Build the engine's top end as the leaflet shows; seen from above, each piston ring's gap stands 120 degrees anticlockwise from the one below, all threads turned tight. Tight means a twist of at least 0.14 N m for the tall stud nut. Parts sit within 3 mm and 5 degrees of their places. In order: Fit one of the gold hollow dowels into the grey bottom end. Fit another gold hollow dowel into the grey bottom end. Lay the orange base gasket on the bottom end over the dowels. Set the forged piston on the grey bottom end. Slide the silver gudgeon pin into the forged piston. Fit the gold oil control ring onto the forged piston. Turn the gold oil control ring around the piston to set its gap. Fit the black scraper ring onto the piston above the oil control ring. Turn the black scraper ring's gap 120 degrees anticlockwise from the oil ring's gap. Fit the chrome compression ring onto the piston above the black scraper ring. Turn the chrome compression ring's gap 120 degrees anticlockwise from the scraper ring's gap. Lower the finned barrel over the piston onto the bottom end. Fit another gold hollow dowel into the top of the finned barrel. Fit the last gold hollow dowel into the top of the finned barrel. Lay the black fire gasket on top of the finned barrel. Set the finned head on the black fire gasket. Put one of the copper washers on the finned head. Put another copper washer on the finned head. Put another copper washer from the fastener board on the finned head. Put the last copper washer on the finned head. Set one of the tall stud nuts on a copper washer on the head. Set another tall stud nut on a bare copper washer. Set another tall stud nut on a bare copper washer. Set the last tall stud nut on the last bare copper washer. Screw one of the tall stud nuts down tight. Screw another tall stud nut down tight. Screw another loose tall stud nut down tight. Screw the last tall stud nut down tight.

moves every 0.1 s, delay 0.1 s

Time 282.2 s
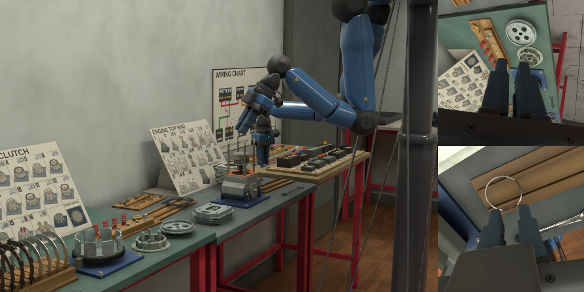C509 R543614820500600500572500570020e618547794 L513557680448585494549524416012e611550690

R507531503501487500500
R505520501501492500500
R502510500500496500500
hold
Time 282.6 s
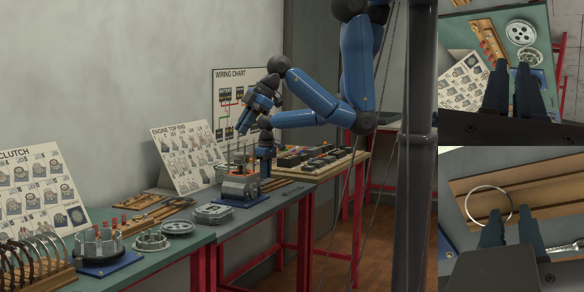C509 R546627821501600500558500581020e618547795 L513557680448585494549524416012e611550690

R500499500
hold
R500501500
R500507500
R499512500
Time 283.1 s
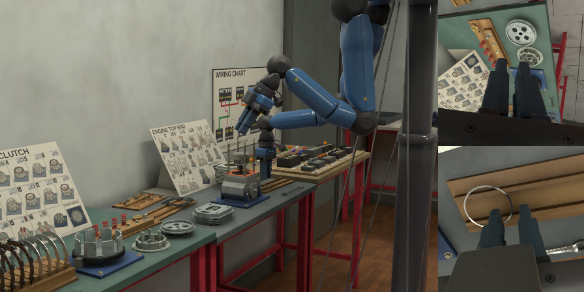C509 R546627821500600500558500582020e618547795 L513557680448585494549524416012e611550690

R499513500500499501500
R500512500
R500510500
R500507500
